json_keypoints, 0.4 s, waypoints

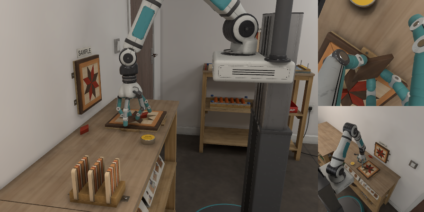R 495 162 71, -4 0 -100, 95 -32 -4, 34, tips 0 -24 146, 93 -30 143, 15 20 146, -14 20 146, -94 -31 143. Base. Camera 188 1240 465, 17 -94 -30, -98 -17 0
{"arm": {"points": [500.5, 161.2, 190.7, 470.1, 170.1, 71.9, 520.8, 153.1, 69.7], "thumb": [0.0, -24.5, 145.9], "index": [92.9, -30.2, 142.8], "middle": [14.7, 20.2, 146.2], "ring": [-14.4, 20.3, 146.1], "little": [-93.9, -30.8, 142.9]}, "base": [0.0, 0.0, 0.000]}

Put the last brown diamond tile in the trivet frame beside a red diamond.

{"arm": {"points": [476.0, 54.8, 179.9, 460.0, 75.5, 61.2, 481.1, 42.7, 59.1], "thumb": [0.0, -19.4, 143.8], "index": [93.0, -30.3, 142.7], "middle": [12.5, 17.1, 145.0], "ring": [-12.0, 17.0, 144.8], "little": [-93.8, -30.9, 143.0]}, "base": [0.0, -0.2, 0.000]}
